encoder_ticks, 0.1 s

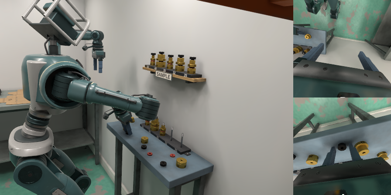R joints 76 29 -98 124 -129 85 -86, 377 -56 20, 34 3 -94, -7 100 1, 42. L joints -3 123 31 123 132 -92 44, 303 286 313, 0 0 -100, 0 100 0, 110. Torso joints 347. Base. Camera -48 -1029 494, 46 85 -25, 88 -47 6
2914,2376,927,3456,583,3017,1074,42,2015,3450,2401,3447,3550,1006,2546,110,347,0,0,2048

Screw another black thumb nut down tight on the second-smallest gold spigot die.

2910,2376,924,3454,577,3014,1075,42,2015,3450,2401,3447,3550,1006,2546,110,347,0,0,2048
